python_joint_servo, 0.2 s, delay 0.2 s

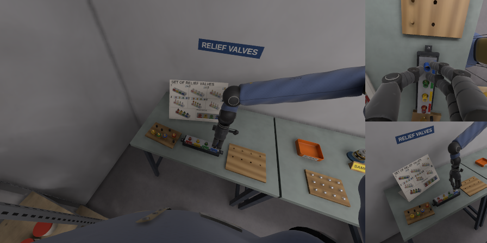R joints 91 37 -114 121 -69 -12 5, 591 -154 93, 1 0 -100, -97 23 -1, 5, tips 0 -14 177, 15 17 179, -15 9 177. Torso joints 863. Base. Camera 134 4 824, 63 8 -77, 12 -99 0
arm.servo_j([1.583, 0.646, -1.992, 2.114, -1.209, -0.210, 0.089])
arm.gripper.move(0.005)
arm.move_thumb(0.000, -0.014, 0.177)
arm.move_index(0.015, 0.017, 0.179)
arm.move_middle(-0.015, 0.009, 0.177)
torso.move(0.863)
base.move(0.000, 0.000, 0.000)

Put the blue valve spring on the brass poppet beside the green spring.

arm.servo_j([1.572, 0.623, -1.985, 2.105, -1.209, -0.214, 0.105])
arm.gripper.move(0.000)
arm.move_thumb(0.000, -0.011, 0.176)
arm.move_index(0.015, 0.011, 0.177)
arm.move_middle(-0.015, 0.010, 0.177)
